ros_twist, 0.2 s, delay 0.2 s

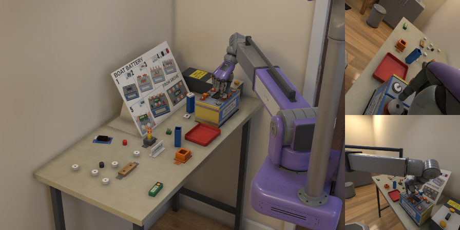R 485 -477 136, 1 -1 -100, 24 97 -1, 7, tips 15 30 122, 15 67 123, 6 36 87, -8 31 78, -18 32 70. Base. Camera -220 1504 1245, 37 -78 -50, -90 -44 0

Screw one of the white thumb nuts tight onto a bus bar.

twist: {linear: {x: 0.001, y: 0.002, z: -0.001}, angular: {x: 0.03, y: 0.01, z: -1.39}}
gripper: {position: 0.000}
thumb: {thumb_x: 0.000, thumb_y: 0.021, thumb_z: -0.008}
index: {index_x: 0.003, index_y: -0.026, index_z: -0.007}
middle: {middle_x: 0.002, middle_y: -0.003, middle_z: -0.005}
ring: {ring_x: 0.000, ring_y: 0.000, ring_z: -0.005}
little: {little_x: 0.003, little_y: -0.003, little_z: -0.008}
cmd_vel: {linear: {x: 0.000, y: 0.000}, angular: {z: 0.00}}
